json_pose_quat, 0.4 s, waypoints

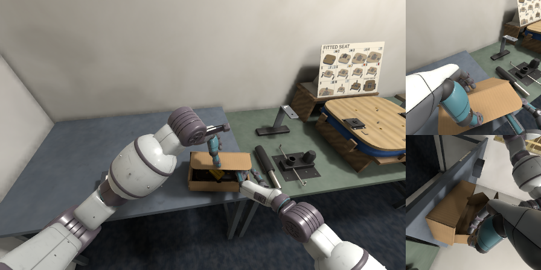R 572 -145 141, 96 -1 -26, 2 100 4, 6, tips 23 42 152, 34 66 153, 6 71 154. L 588 -11 214, -12 -35 -93, -99 -6 15, 70, tips 21 -12 153, 34 -103 155, 9 -103 155. Base. Head 5 44. Camera 149 7 740, 72 6 -70, 9 -100 0
{"right": {"position": [0.572, -0.145, 0.141], "rotation": [0.607, 0.021, 0.794, 0.008], "gripper": 0.006, "thumb": [0.023, 0.042, 0.152], "index": [0.034, 0.066, 0.153], "middle": [0.006, 0.071, 0.154]}, "left": {"position": [0.588, -0.011, 0.214], "rotation": [0.173, 0.725, -0.662, 0.076], "gripper": 0.070, "thumb": [0.021, -0.012, 0.153], "index": [0.034, -0.103, 0.155], "middle": [0.009, -0.103, 0.155]}, "base": [0.000, 0.000, 0.000], "head": [0.086, 0.768]}

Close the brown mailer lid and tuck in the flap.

{"right": {"position": [0.573, -0.210, 0.144], "rotation": [0.492, 0.055, 0.868, -0.031], "gripper": 0.032, "thumb": [0.022, 0.031, 0.153], "index": [0.031, 0.083, 0.155], "middle": [0.006, 0.082, 0.154]}, "left": {"position": [0.587, -0.011, 0.214], "rotation": [0.175, 0.725, -0.662, 0.074], "middle": [0.009, -0.101, 0.154]}}
